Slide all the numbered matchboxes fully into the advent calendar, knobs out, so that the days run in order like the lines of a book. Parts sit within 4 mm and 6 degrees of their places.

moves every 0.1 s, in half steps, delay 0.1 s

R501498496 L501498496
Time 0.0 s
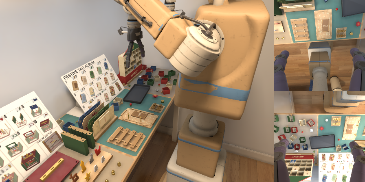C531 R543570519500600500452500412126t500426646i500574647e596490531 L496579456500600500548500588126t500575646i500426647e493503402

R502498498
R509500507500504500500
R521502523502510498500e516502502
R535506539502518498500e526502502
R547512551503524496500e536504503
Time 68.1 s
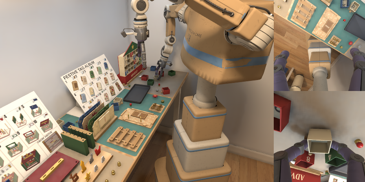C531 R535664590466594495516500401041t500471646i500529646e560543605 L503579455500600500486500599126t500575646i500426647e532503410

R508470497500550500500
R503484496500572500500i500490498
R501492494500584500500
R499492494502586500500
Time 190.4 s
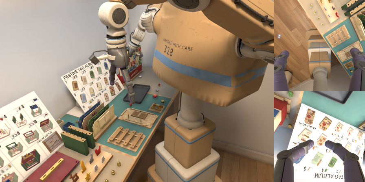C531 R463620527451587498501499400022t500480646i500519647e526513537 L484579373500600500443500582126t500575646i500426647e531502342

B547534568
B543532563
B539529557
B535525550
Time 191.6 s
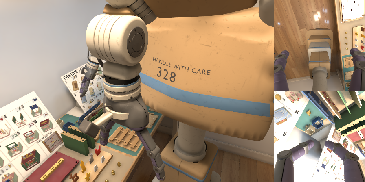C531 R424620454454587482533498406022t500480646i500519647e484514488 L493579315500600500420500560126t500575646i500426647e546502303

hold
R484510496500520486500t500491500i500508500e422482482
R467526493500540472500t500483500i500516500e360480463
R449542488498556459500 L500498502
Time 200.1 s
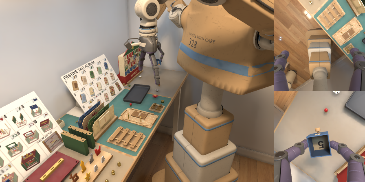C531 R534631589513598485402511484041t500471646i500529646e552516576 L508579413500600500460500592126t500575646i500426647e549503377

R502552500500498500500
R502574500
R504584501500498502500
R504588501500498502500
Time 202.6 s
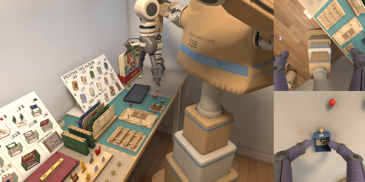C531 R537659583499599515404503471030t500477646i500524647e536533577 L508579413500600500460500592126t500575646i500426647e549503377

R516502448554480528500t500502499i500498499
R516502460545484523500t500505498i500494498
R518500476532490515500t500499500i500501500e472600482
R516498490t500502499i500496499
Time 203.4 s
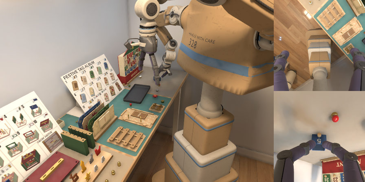C531 R540659575480587546408500460011t500485644i500512644e529554573 L508579413500600500460500592126t500575646i500426647e549503377

Ri500507503
R506498499t500496502
hold
hold
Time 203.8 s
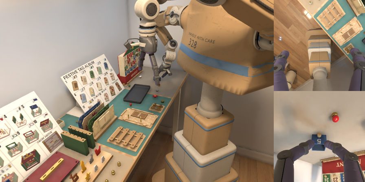C531 R540659575480587546409500460021t500481646i500518647e529554573 L508579413500600500460500592126t500575646i500426647e549503377

hold
R497526510500502500500
R491550523
R490550525502502498500
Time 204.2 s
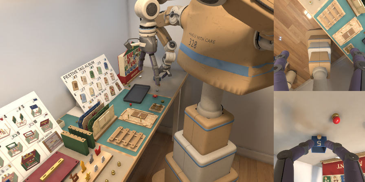C531 R539665578480587546408499460022t500481646i500519647e528556572 L508579413500600500460500592126t500575646i500426647e549503377

R495532518t500505500i500495500
R499516510
R501504504t500506500i500495500
Rt500506500i500494500
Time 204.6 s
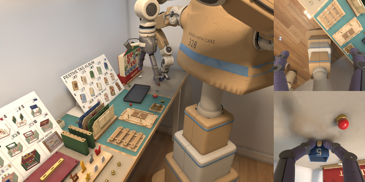C531 R538670580481586547408501461012t500486646i500514647e527559571 L508579413500600500460500592126t500575646i500426647e549503377

Rt500505500i500495500
Rt500506500i500494500
Rt500503498i500495498
Rt500506496i500490495
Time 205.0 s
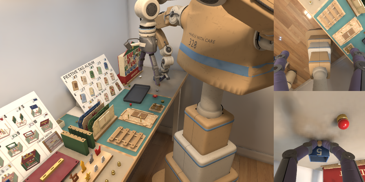C531 R538670580481586547408501461008t500488647i500512647e527558571 L508579413500600500460500592126t500575646i500426647e549503377

R502494500t500507496i500489494
R502464500i500490496
R502430502t500505499i500494498
R499410510500492502500i500495499
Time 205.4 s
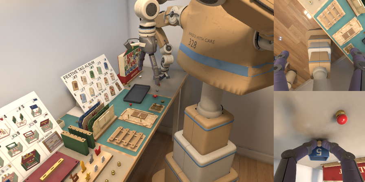C531 R537663581481586547408501461007t500488646i500512647e528552573 L508579413500600500460500592126t500575646i500426647e549503377

R493408523502482502500i500493498
R484412540503470505500t500506498i500492497
R479422549503462505500i500490496
R478426555503458507500t500507497i500489495
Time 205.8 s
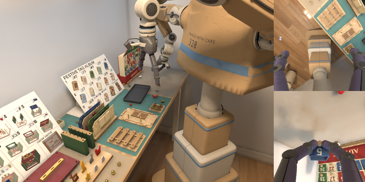C531 R534646588472586543417500445007t500489646i500512647e532537576 L508579413500600500460500592126t500575646i500426647e549503377

R478428555503458507500i500488495e501450496
R478428555503458505500e491450491
R476428553503460505500i500489496
R476430551503460507500t500506497i500491496
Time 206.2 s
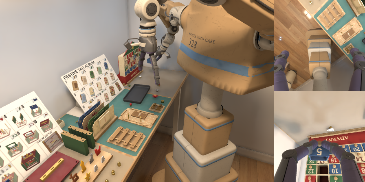C531 R528632599458584535436499423007t500489646i500512647e532526574 L508579413500600500460500592126t500575646i500426647e549503377

R474436551503462507500t500504498i500494497
R464446551501470504500i500494498
R450458549502480502500
R446474540502490502500
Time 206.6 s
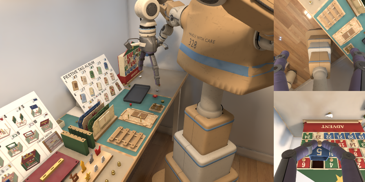C531 R518620611448582525455499411007t500489646i500512647e531520573 L508579413500600500460500592126t500575646i500426647e549503377

R453490528
R474496514
R491496505
R502496498500500500500
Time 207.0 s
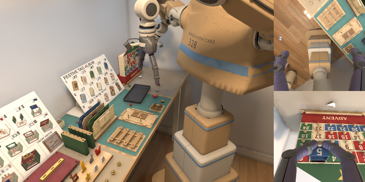C531 R512620614448582525456499410007t500489646i500512647e531518572 L508579413500600500460500592126t500575646i500426647e549503377

hold
hold
R497496506500498500500
R490496511498496500500
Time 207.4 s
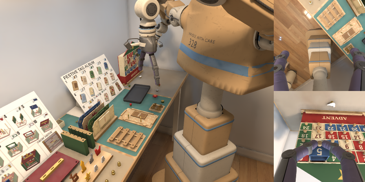C531 R512620614448582524456499410007t500489646i500512647e531518572 L508579413500600500460500592126t500575646i500426647e549503377

R488496510
R491498507
R489496504
R489496506
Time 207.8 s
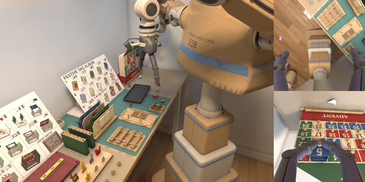C531 R509620616448582522457498410007t500489646i500512647e531518572 L508579413500600500460500592126t500575646i500426647e549503377

R493496505
hold
hold
hold
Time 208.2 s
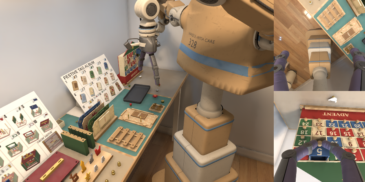C531 R508620617448582523457498410007t500489646i500512647e530518572 L508579413500600500460500592126t500575646i500426647e549503377

hold
R485496508
R467496515
R461496518
R467496517t500503499i500495498
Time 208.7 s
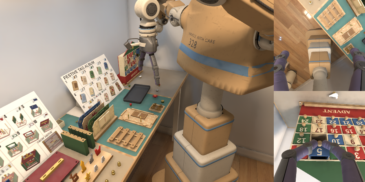C531 R502620619448582523458498410007t500489646i500512647e530518572 L508579413500600500460500592126t500575646i500426647e549503377

R480496511t500501500i500498500
R491496505t500499500i500501500
R498496500t500497500i500503500
R507496497t500495500i500505500
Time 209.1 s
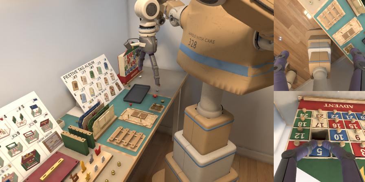C531 R499620621448582523457498410010t500487646i500514647e530519572 L508579413500600500460500592126t500575646i500426647e549503377

R531496484t500493499i500507499
R557498472t500495500i500505500
R577498461i500502500
R590498455
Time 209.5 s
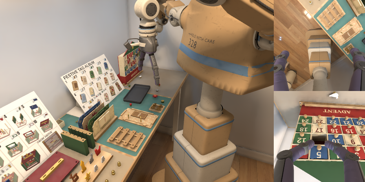C531 R509620616448582523457498410022t500481646i500519647e531518572 L508579413500600500460500592126t500575646i500426647e549503377

R594496453
R594498453
R579498461
R563498469
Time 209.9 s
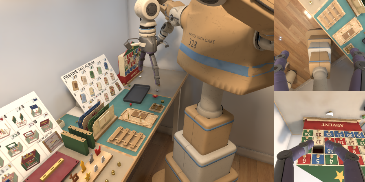C531 R527620607448582523457498410022t500480646i500519647e533524574 L508579413500600500460500592126t500575646i500426647e549503377

R537498481
hold
hold
hold
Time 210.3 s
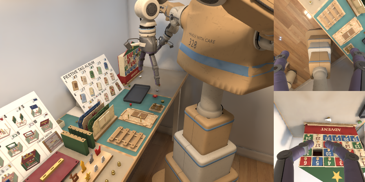C531 R531620605448582523457498410022t500480646i500519647e533527575 L508579413500600500460500592126t500575646i500426647e549503377

hold
B503503504
B510508511
B517513518
B524518526
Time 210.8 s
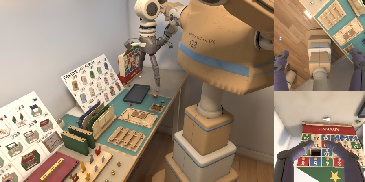C531 R527620601447582521459498409022t500480646i500519647e527527569 L508579409500600500459500591126t500575646i500426647e548503371

B530524533
B536529540
B540533545
B544536549
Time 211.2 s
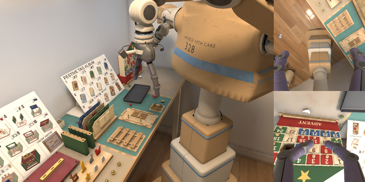C531 R503620579445582516469498405022t500480646i500519647e506527545 L504579385500600500449500586126t500575646i500426647e549503350

B547538552
B549540555
B549541555
B550541555
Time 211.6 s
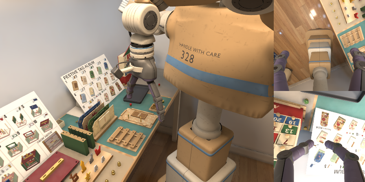C531 R472620541444582508484498401022t500480646i500519647e480527508 L503579350500600500437500578126t500575646i500426647e553503322

B547538552
B543536548
B540533544
B537529540
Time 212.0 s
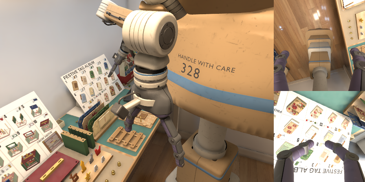C531 R449620500443582499498498400022t500480646i500519647e462528470 L507579316500600500426500567126t500575646i500426647e560503297

B530524533
B524519527
B517513519
B510508511
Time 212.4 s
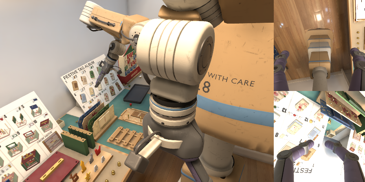C531 R438620474444582494507498400022t500480646i500519647e454528448 L512579295500600500420500560126t500575646i500426647e566503284

hold
hold
hold
hold
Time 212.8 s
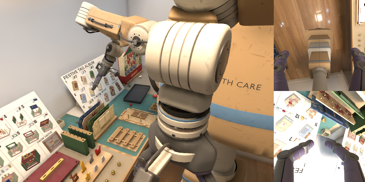C531 R436620471444582493509498400022t500480646i500519647e453528446 L513579294500600500420500559126t500575646i500426647e566503282

hold
R504500499 L504502499
R504514501e498518500 L504514501e497516506
R504530503e498536498 L504530503e497532508
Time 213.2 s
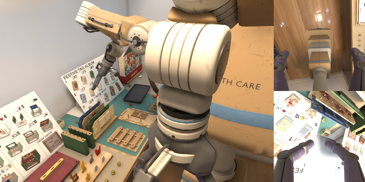C531 R436620470444582494509498400022t500480646i500519647e453529446 L513579293500600500420500559126t500575646i500426647e566504282

R504542501e498548498 L504542503e497544506
R502542500e498546500 L504542501e497542506
R502534500e500538500 L504536501e499536506
R504518501 L504518501e499522506
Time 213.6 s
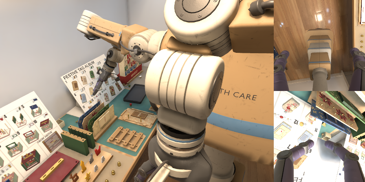C531 R436630471444582493509498400022t500480646i500519647e453538446 L513588293500600500420500560126t500575646i500426647e566512282

Le497508506
hold
hold
hold
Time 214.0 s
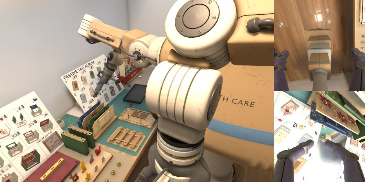C531 R437631471444582493509498400022t500480646i500519647e453539446 L513590293500600500420500559126t500575646i500426647e566513282

R498498498
R474502484504506503500t500488500i500512500
R448510470508512503500t500482500i500517500
R427514459508520497500
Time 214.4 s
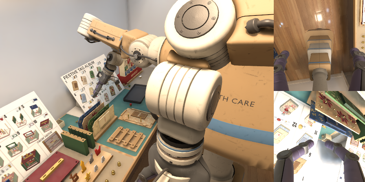C531 R432632469442582496506500400033t500475647i500524647e453533444 L513590293500600500420500559126t500575646i500426647e566513282

R421514458508528489500
R421512458507532483500
R423512458503534480500
R423512460499532482500
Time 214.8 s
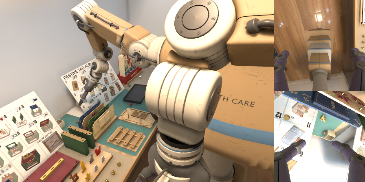C531 R416636460449586511487504401057t500463646i500536647e452522436 L513590293500600500420500559126t500575646i500426647e566513282

R418514464494534483500
R412516479494534489500
R406522494493530495500
R415532504494522499500
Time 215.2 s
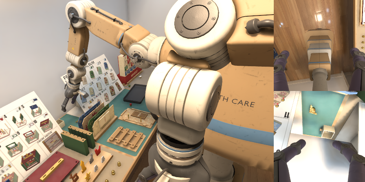C531 R397640454461591517464502407057t500463646i500536647e448527434 L513590293500600500420500559126t500575646i500426647e566513282

R432540508495516503500
R459550506499510504500
R478552501
R494534499
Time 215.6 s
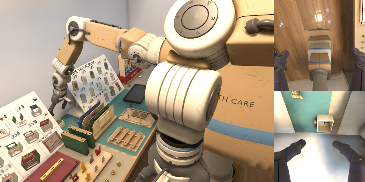C531 R384650455463591519454500411057t500463646i500536647e446543437 L513590293500600500420500559126t500575646i500426647e567513282

hold
hold
R504496501
R500502500
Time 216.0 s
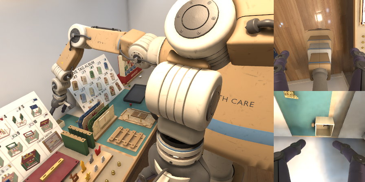C531 R384653455462591519455500411057t500463646i500536647e446545437 L513590293500600500420500559126t500575646i500426647e567513282

R490528497500498500500
R482554495
R484558496498498500500
R492542497t500505500i500494500
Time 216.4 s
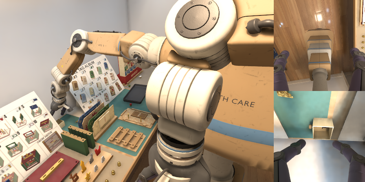C531 R380661454463591518456500410057t500463646i500536647e447559439 L513590293500600500420500559126t500575646i500426647e567513282

R498522498
R502510498t500505500
Rt500506500i500494500
Rt500506500i500494500
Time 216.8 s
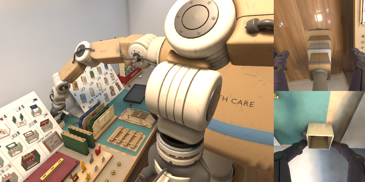C531 R379667454463591518456499410047t500468646i500531647e448564438 L513590293500600500420500559126t500575646i500426647e567513282

Rt500506500i500494500
Rt500503499i500495498
Rt500506498i500489497
R506492501i500488496
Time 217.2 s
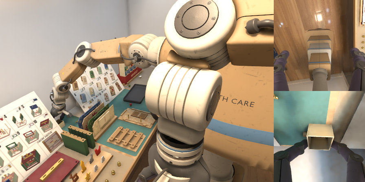C531 R379666454462591518456499410043t500470647i500529647e448564438 L513590293500600500420500559126t500575646i500426647e567513282

R512470504t500508498i500488497
R518444505
R524430503i500489498
R528426504
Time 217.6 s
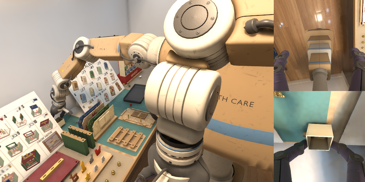C531 R381660454462591518456499410041t500470646i500528647e446551438 L513590293500600500420500559126t500575646i500426647e567513282

R527426506
R531428507500502500500
R548432505500516500500e503424476
R570440504498532498500
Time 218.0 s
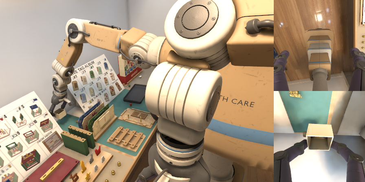C531 R387645455462590519454499411041t500470646i500528647e446532433 L513590293500600500420500559126t500575646i500426647e567513282

R586448509498546498500
R593454516500558500500
R595464528500564500500
R594474536500568498500
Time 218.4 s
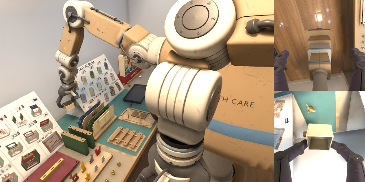C531 R404635458470591531426499433041t500470646i500528647e450519431 L513590293500600500420500559126t500575646i500426647e566513283

R591482540498570498500e508482497
R591486542498570498500
R577488538500562498500
R561490527502548498500
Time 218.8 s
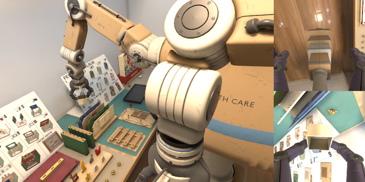C531 R423632467489591540403499475041t500470646i500528647e453516432 L513590293500600500420500559126t500575646i500426647e566513283

R538492516502530498500
R515496506
hold
hold
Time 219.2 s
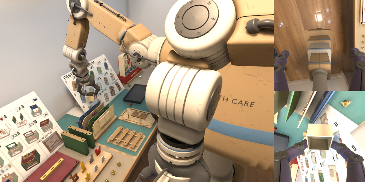C531 R429631469497591542400500493041t500470646i500528647e453515432 L513590293500600500420500559126t500575646i500426647e566513283

hold
hold
R502496498
hold
hold
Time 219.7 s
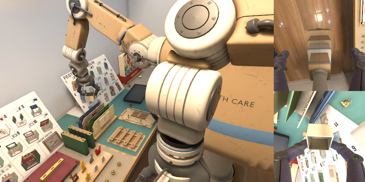C531 R429631469497591542400500493041t500470646i500528647e453515432 L513590293500600500420500559126t500575646i500426647e566513282

R502496500
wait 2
B498499498
B492497492
L506498503 B484493483
B474489472
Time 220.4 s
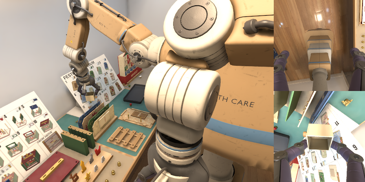C531 R431631473498590542400500495041t500470646i500528647e456516438 L512590295500600500421500561126t500575646i500426647e565513286

B466485464
B459482456
B452480449
B447479444
